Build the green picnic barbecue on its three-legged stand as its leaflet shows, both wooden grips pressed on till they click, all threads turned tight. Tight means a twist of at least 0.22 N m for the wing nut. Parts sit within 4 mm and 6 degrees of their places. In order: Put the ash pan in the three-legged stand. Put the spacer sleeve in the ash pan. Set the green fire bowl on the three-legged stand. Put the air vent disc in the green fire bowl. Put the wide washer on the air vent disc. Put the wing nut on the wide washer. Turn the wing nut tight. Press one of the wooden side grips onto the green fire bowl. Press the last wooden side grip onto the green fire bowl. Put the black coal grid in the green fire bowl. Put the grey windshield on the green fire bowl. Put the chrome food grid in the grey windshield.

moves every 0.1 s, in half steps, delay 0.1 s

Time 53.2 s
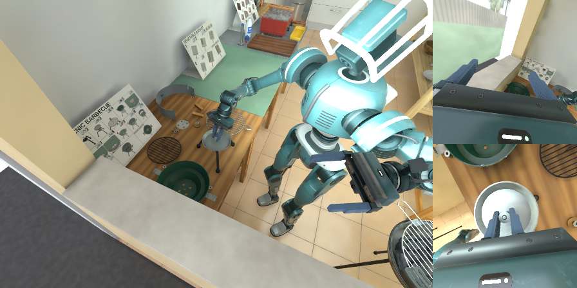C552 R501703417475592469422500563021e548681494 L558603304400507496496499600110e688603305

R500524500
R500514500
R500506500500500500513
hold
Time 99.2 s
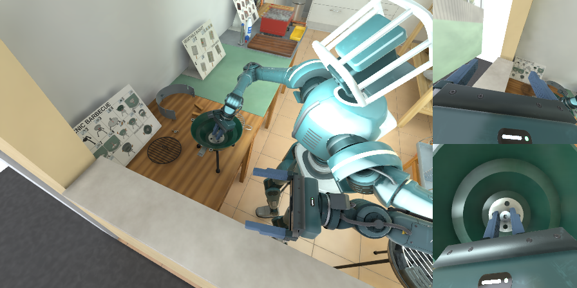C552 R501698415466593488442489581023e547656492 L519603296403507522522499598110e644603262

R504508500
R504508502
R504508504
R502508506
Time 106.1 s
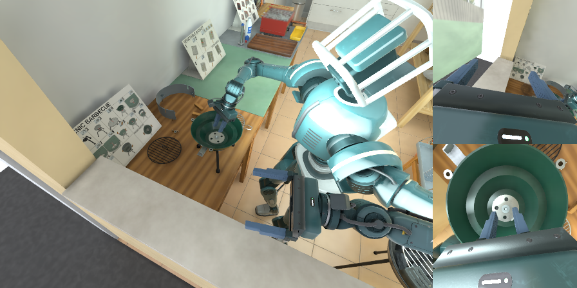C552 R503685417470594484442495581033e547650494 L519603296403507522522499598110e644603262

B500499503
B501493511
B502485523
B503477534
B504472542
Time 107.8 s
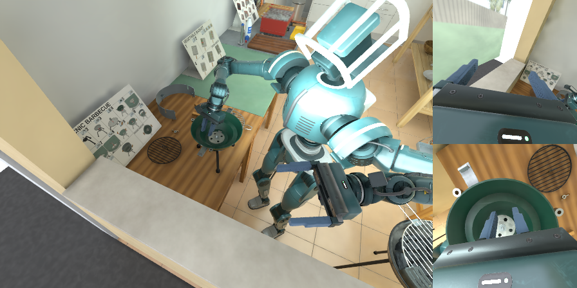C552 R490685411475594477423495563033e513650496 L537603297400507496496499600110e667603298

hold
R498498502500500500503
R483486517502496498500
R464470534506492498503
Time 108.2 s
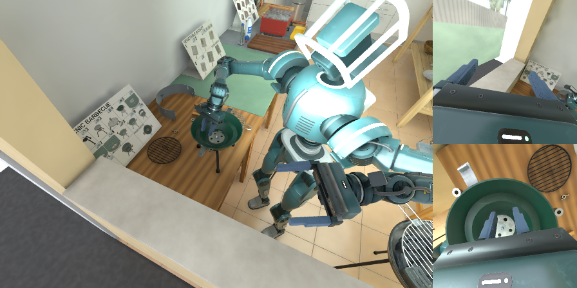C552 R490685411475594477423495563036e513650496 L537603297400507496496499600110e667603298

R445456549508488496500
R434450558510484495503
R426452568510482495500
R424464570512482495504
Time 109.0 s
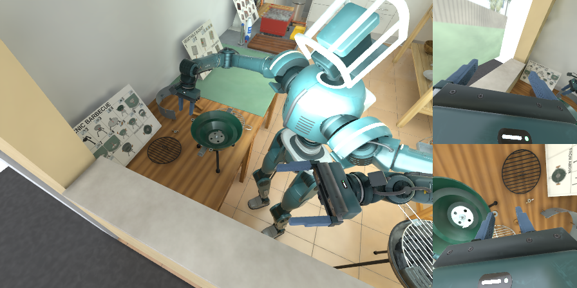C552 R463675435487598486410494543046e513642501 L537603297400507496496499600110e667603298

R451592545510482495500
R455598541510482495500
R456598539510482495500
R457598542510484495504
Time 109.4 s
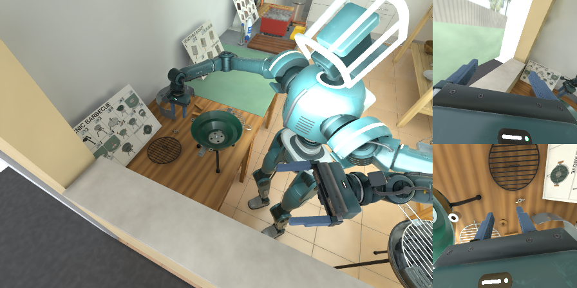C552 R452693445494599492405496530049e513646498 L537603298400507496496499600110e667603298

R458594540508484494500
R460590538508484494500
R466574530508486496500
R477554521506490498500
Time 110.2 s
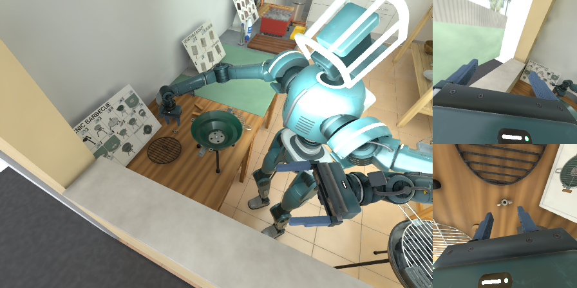C552 R440719456500600500401500514053e508653486 L537603297400507496496499600110e667603298

hold
R500522498
R498542496500502500500
R498548496500504500500
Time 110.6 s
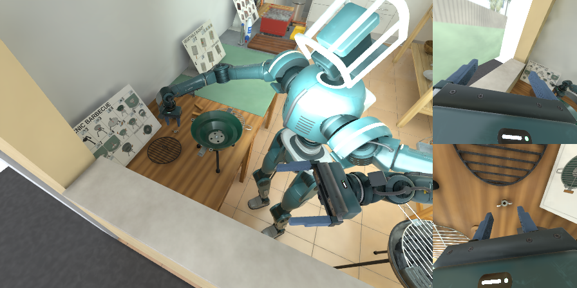C552 R440722456500600500401500514053e508654486 L537603297400507496496499600110e667603298

R496542498
R498538500
R500532498
R500526500
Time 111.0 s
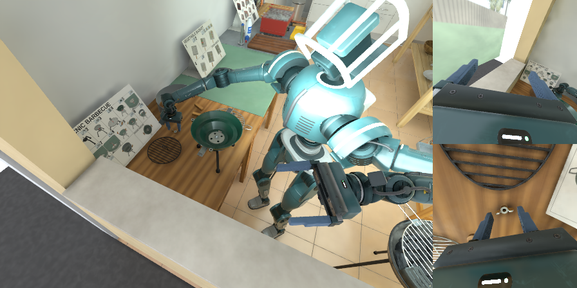C552 R439731456500600500401500516053e508657481 L537603298400507496496499600110e667603298

R500520500
R500512500
hold
hold
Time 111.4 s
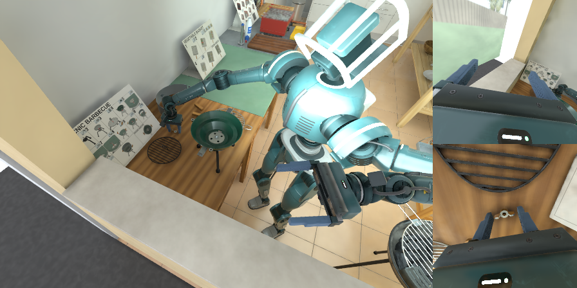C552 R439735456500600500401500515053e508659480 L537603297400507496496499600110e667603298

hold
R500500500502500500460
R500500500502500500460
R500500498500500500460
R500500500500500500460
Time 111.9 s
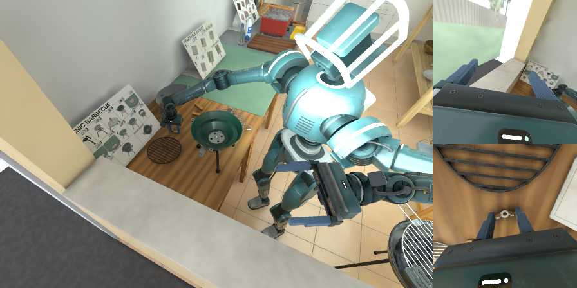C552 R439735456500600501401500515042e508659479 L537603297400507496496499600110e667603298

R500500500500500500490
R500500500500500500490
R500500500500500500490
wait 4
R502474498500498500500
R506448496500494500500
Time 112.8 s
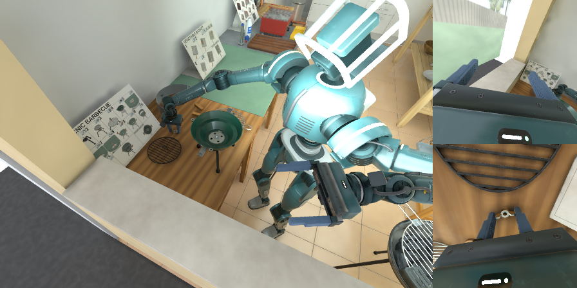C552 R440735456500600501401500515041e508659479 L537603297400507496496499600110e667603298

R515430491500482500500
R523428485500470498500
R527426480498464498500
R529428478498462498500
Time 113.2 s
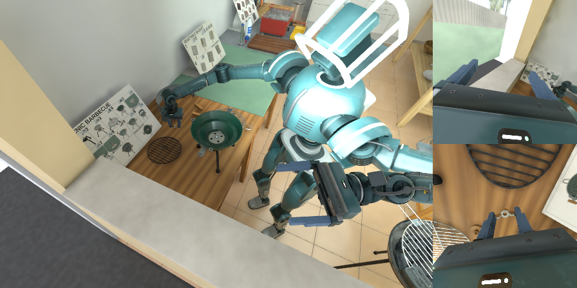C552 R443720453500600501400500499041e509654487 L537603297400507496496499600110e667603298

R529428480500462500500
R529428480500462500500
R529428478500462498500
R529430478500462498500
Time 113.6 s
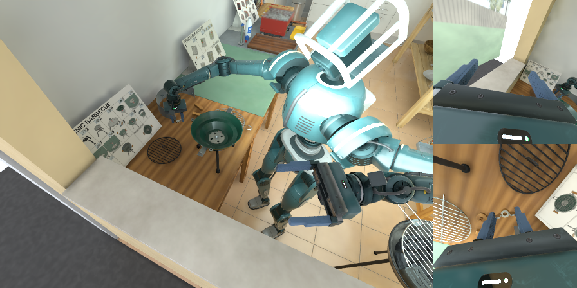C552 R449704449499600500404499472041e510649493 L537603297400507496496499600110e667603298

R529428478500462498500
R531428480500464500500
R531428480500462500500
R529430480500462498500
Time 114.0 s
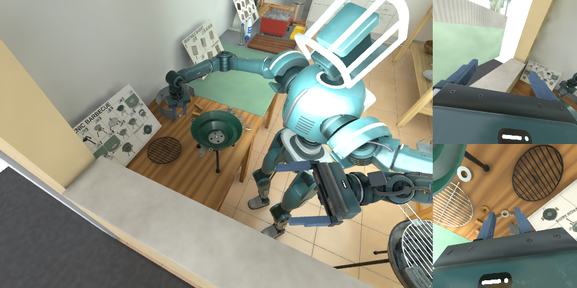C552 R456689445499600500416499446041e510643496 L537603297400507496496499600110e667603298

R529430478500462498500
R530430476500462498500
R531436478500462500500
R534446476500462500500e496464500
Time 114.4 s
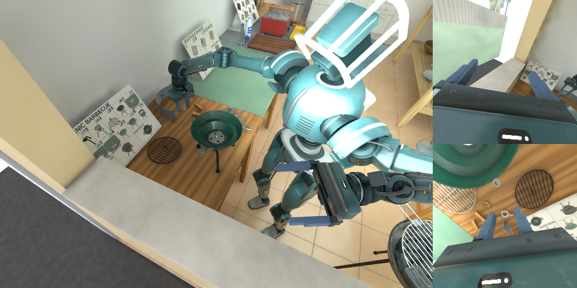C552 R462674440500600500434500425041e510638496 L537603297400507496496499600110e667603298

R536462476500462498500e500464504
R536474474500464498500e500466504
R538490472500464498500
R540500472500462500500
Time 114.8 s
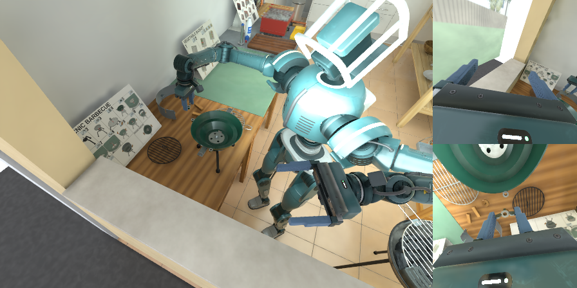C552 R470667435500600500457500410041e509632496 L537603297400507496496499600110e667603298

R544516471500462500500
R546528469500462500500
R546542467500462498500
R546550465500462498500
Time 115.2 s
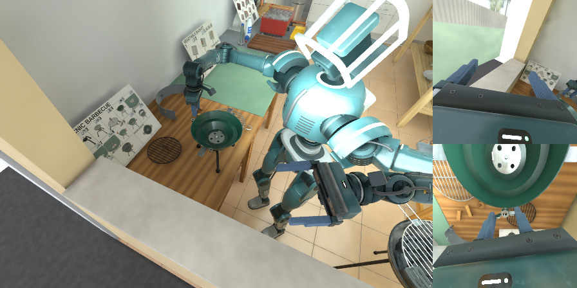C552 R479671429500600500484500401041e509632496 L537603297400507496496499600110e667603298

R548554465500462500500
R548554467500462500500
R548554467500462500500
R546552467498464500500
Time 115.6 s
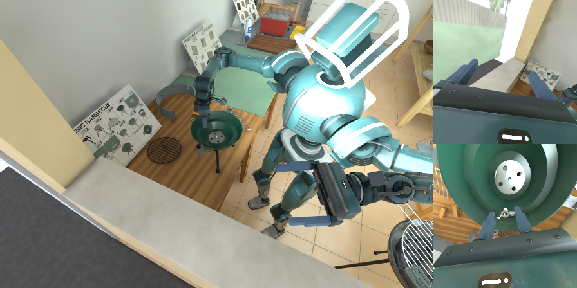C552 R490682422500600500512500401041e509637494 L537603297400507496496499600110e667603298

R542546470500468500500
R533536478500474500500
R519520487500484500500
hold
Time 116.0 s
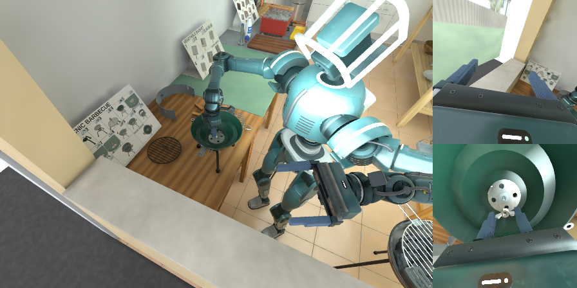C552 R498691416500600500534500406041e507642491 L537603297400507496496499600110e667603298

R500500500
hold
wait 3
R516506505
R529514510
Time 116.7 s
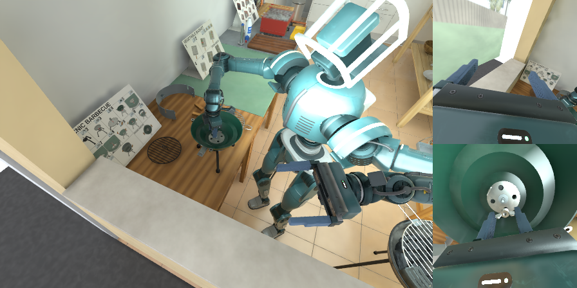C552 R498691416500600500534500406041e507642491 L537603297400507496496499600110e667603298

R525518510
R512518505
R502516500
R500514500
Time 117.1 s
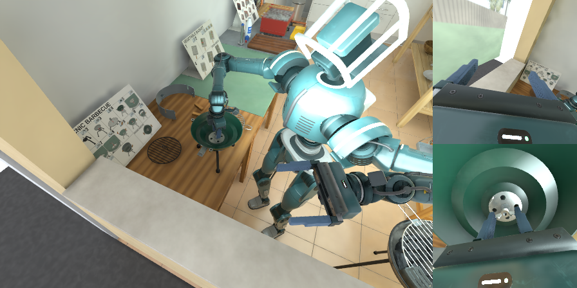C552 R503695418500600500534500406041e509643493 L537603298400507496496499600110e667603298

R500514500
R500514500
R500508500
hold
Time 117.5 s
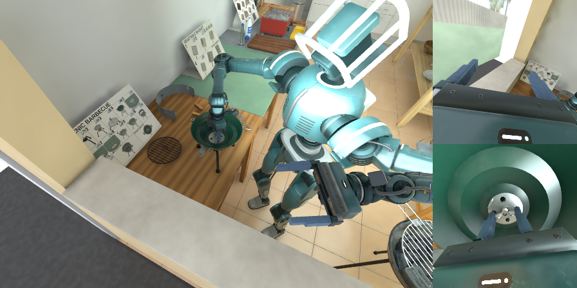C552 R503697418500600500534500406041e509644493 L537603298400507496496499600110e667603298

hold
R498506500500546500500
R498506500498592500500
R498506500498612500500
R498506500498614500500e502504502
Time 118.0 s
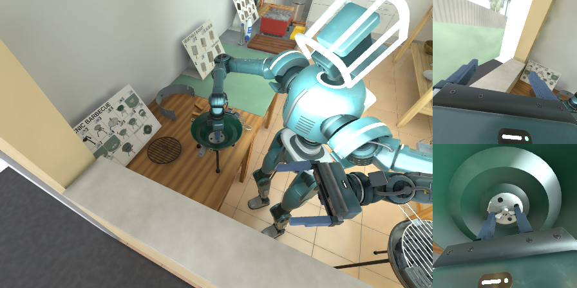C552 R503697418500600500503500400041e509645493 L537603297400507496496499600110e667603298

R498506500498616500500
R500506500498616500500
R500506502498614500500
R500506502498614502500
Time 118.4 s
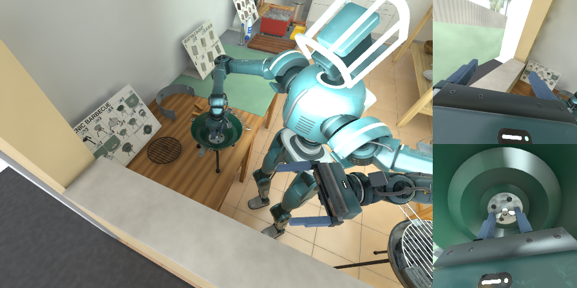C552 R503697417501600500429501430041e509646492 L537603297400507496496499600110e667603298

R500506502498614502500
R500506502498616502500
R502506502500616500500
R502506502500614500500
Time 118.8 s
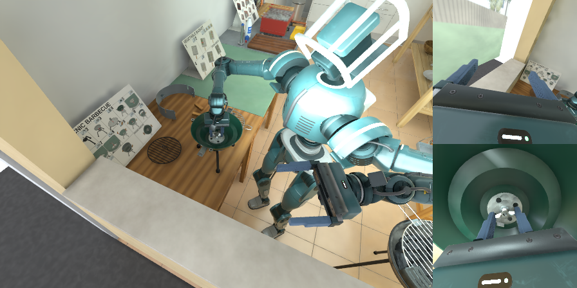C552 R502697417500600499400500505041e510649492 L537603297400507496496499600110e667603298

R502506502500614500500e502508500
R504506502500614500500
R504506502500614500500
R504506502500614500500
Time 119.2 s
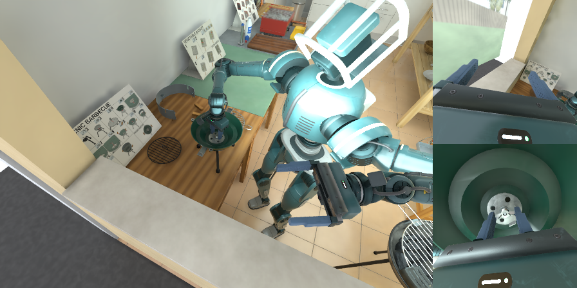C552 R502697417500600500436500577041e510651492 L537603297400507496496499600110e667603298

R504506502498616498500
R504506500498614498500
R504506500498614498500
R504506500498614498500
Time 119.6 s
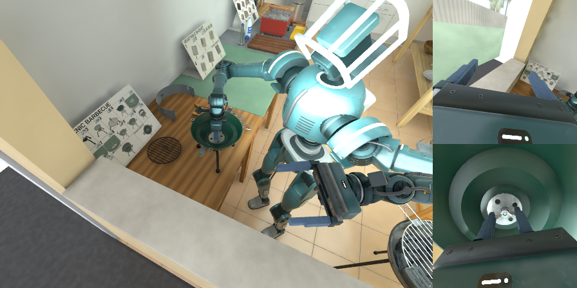C552 R502697418500600500513500599041e511653492 L537603297400507496496499600110e667603298

R504506498498614500500e504510500
R504506498498614500500
R504506498498614500500
R504506498498608500500
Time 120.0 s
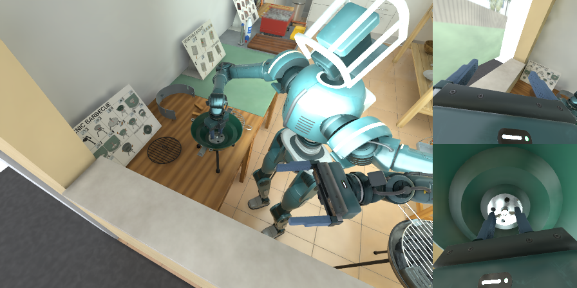C552 R502697418500600501582500558041e511656491 L537603298400507496496499600110e667603298

R504506498498570500500
R502506498498528502510
R502506498498504502508
R502506498498500500500
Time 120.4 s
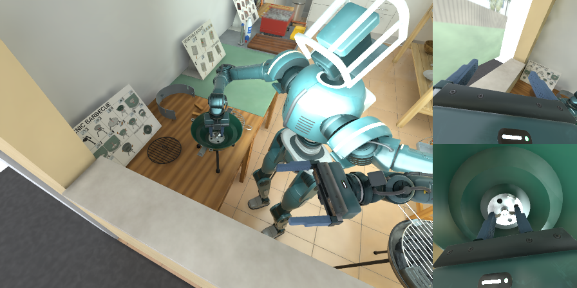C552 R502697418500600500600500510042e512658490 L537603298400507496496499600110e667603298

hold
hold
R498496498
R498494498500492500500
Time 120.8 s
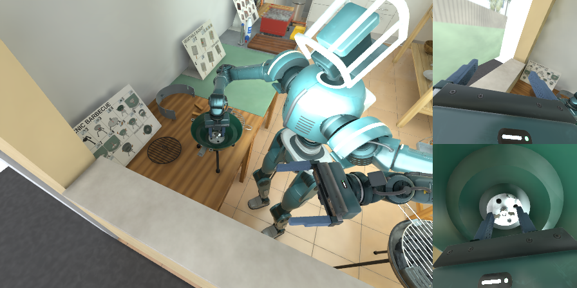C552 R503698418500600500600500510049e512658491 L537603298400507496496499600110e667603298

R498496498500456500500
R500500500502418500500
R500500500502398500500
R498500500500392500500
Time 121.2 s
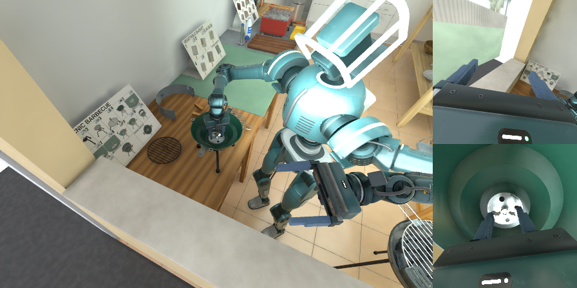C552 R502697417500600500592500539049e512657491 L537603297400507496496499600110e667603298

R498500500500392500500
R500500500500394500500
R500500500500392500500
R500500500500392500500
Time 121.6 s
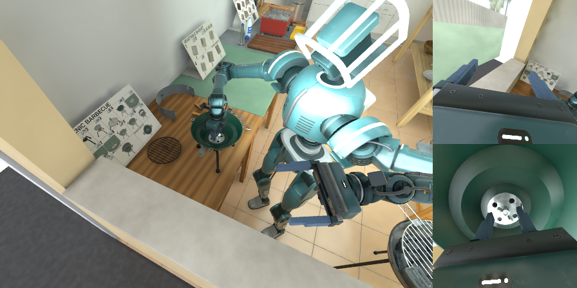C552 R502697417500600500538500593049e511654491 L537603297400507496496499600110e667603298

R500500500502392500500
R500500500502394500500
R500500500500392500500
R500500500500392500500e498484508
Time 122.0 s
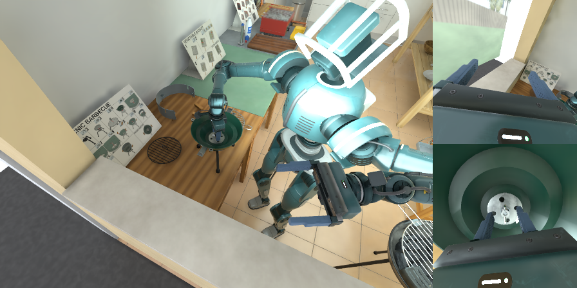C552 R502697417500600500461500592049e510652491 L537603297400507496496499600110e667603298

R500500500500392500500
R500500500500394500500
R500500500502394500500
R500500500502400500500
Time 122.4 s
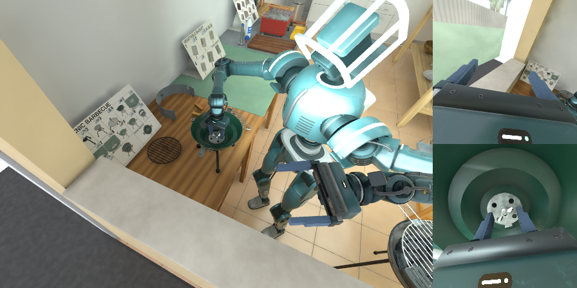C552 R502697417500600499407500537049e510650492 L537603297400507496496499600110e667603298

R500500500500436500500
R500500500500476500500
R500500500
hold
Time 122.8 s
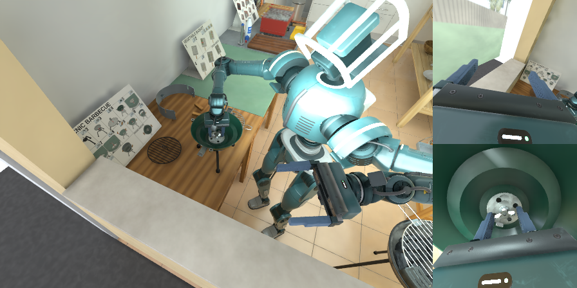C552 R502697417500600500400500490049e510649492 L537603297400507496496499600110e667603298

R500500500500500500482
hold
hold
hold
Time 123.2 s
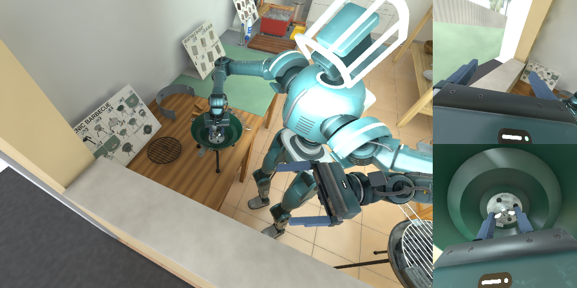C552 R502697417500600500401500490042e510649492 L537603297400507496496499600110e667603298

hold
hold
R498500500500544500500
R498500500498586500500
R500500500498602500500
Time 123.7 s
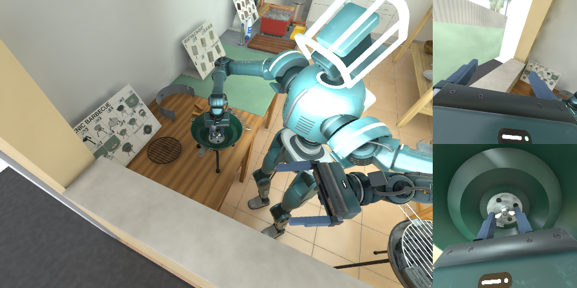C552 R502697417500600500400500501041e510649492 L537603297400507496496499600110e667603298

R500500500498602500500
R500500500500604500500e500504498
R500500500498604500500
R502500500498604500500
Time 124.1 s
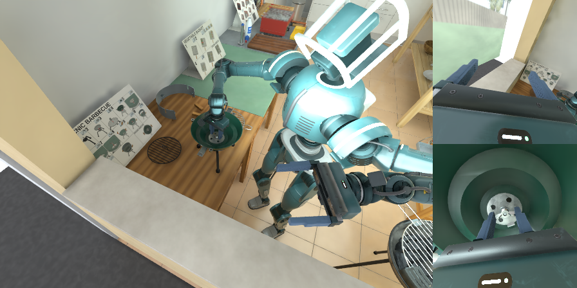C552 R502697417500600500428500569041e510651492 L537603297400507496496499600110e667603298

R502500500498604500500
R502500498498604500500
R502500498498604500500
R502500498498604500500
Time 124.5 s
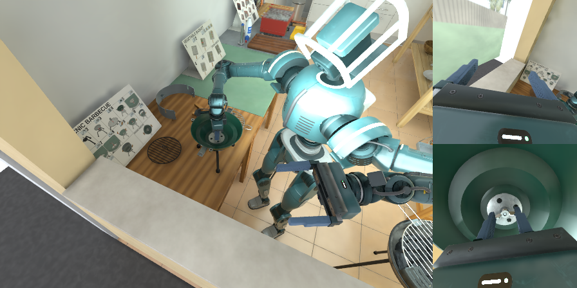C552 R502697418500600500495500600041e511653491 L537603297400507496496499600110e667603298

R502500498498604500500
R502500498498604500500
R502500496496604502500e502504498
R502500496496604502500
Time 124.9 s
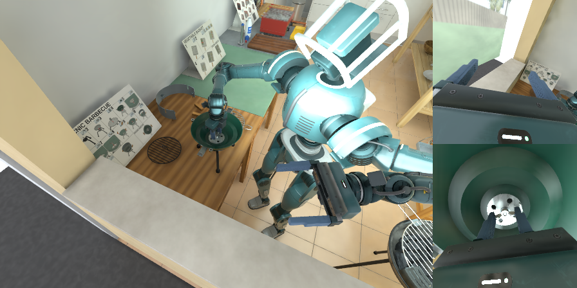C552 R502697418501600501566499575041e511656491 L537603298400507496496499600110e667603298

R500500496496598502500
R500500496498562502500
R500500496498524502510
R500500496498504502508
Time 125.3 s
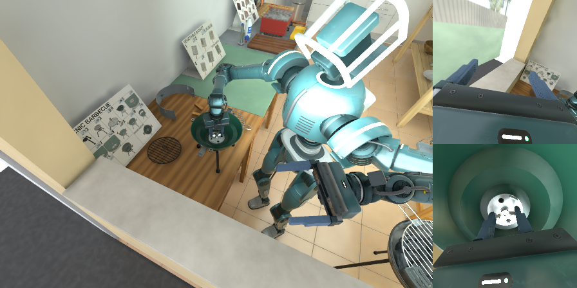C552 R502697418501600501598499521041e512657491 L537603298400507496496499600110e667603298

hold
hold
R500500500500492500500
R500500500500456500500
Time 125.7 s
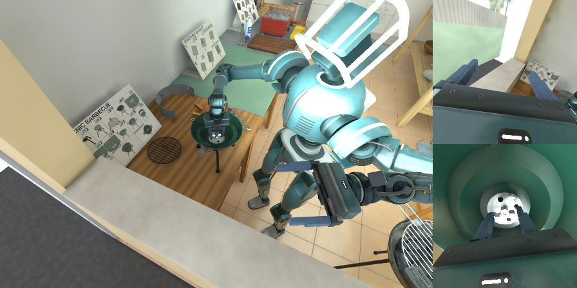C552 R502697417500600500598500519049e512657491 L537603297400507496496499600110e667603298

R500500500500416500500
R500500500500396500500
R500500500500392500500
R500500500502394500500
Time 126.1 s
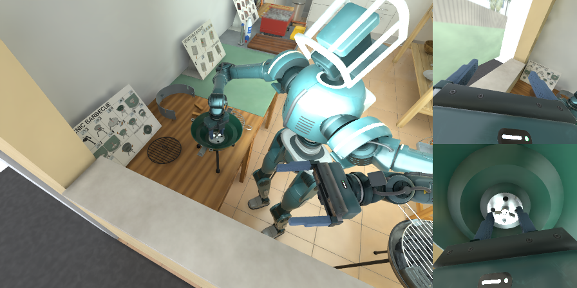C552 R502697417501600500576500564049e511655491 L537603297400507496496499600110e667603298

R500498500502392500500
R500500500500392500500
R498500500500392500500
R500500500500394500500
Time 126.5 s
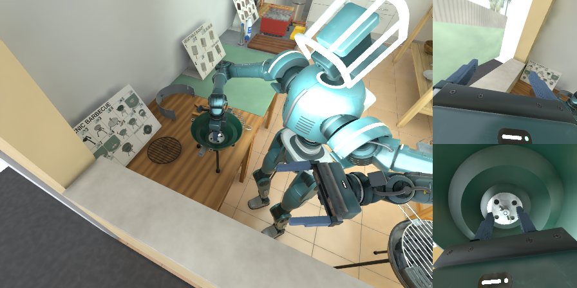C552 R502697417501600500508500600049e511653491 L537603297400507496496499600110e667603298

R500500500500394500500
R500500500500392500500
R500500500500392500500
R500500500502392500500
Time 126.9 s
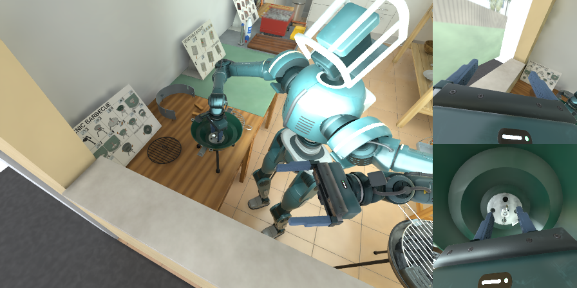C552 R502697417500600500436500576049e510651492 L537603297400507496496499600110e667603298

R500498500502394500500
R500500500500394500500
R500500500500400500500
R500500500500436500500
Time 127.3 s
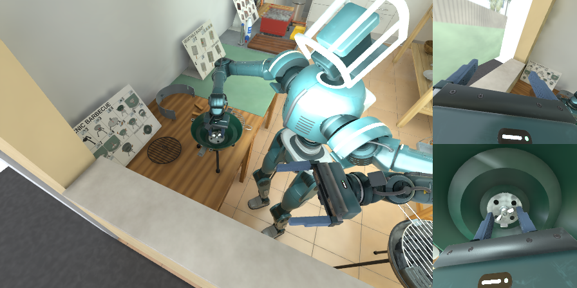C552 R502697417500600500400500509049e510649492 L537603297400507496496499600110e667603298

R500500500500476500500
R500500500500496500500
hold
R500500500500500500482
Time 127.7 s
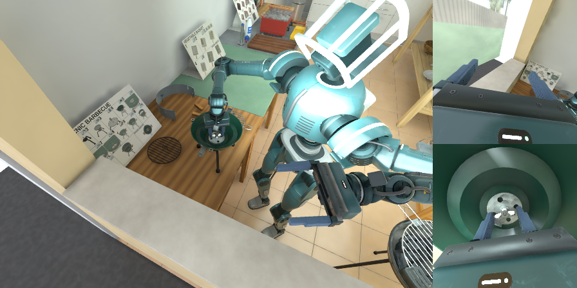C552 R502697417500600500402500480049e510649492 L537603297400507496496499600110e667603298

hold
hold
hold
hold
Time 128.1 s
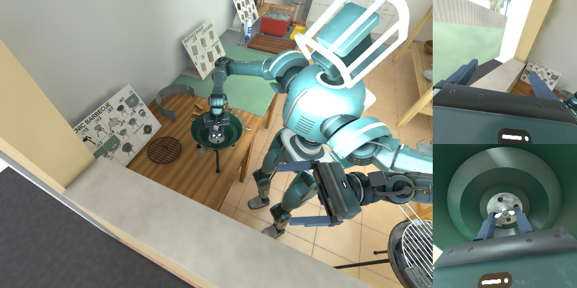C552 R502697417500600500402500480041e510649492 L537603297400507496496499600110e667603298

hold
R498500500500546500500e498494500
R498500500500590500500
R498500500498608500500
R500500500498610500500
